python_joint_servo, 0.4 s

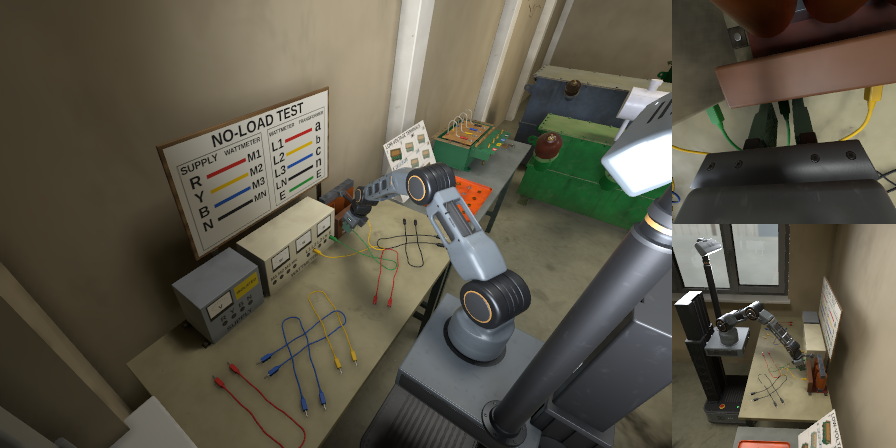R joints 24 52 80 18 28 -38, 626 -225 62, 38 -1 -93, -1 -100 1, 22. Torso joints 509. Base. Camera 67 616 872, 47 -63 -62, -79 -61 2
arm.servo_j([0.423, 0.915, 1.393, 0.313, 0.495, -0.667])
arm.gripper.move(0.022)
torso.move(0.509)
base.move(0.000, 0.000, 0.000)

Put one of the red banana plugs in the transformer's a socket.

arm.servo_j([0.442, 0.785, 1.530, 0.355, 0.504, -0.762])
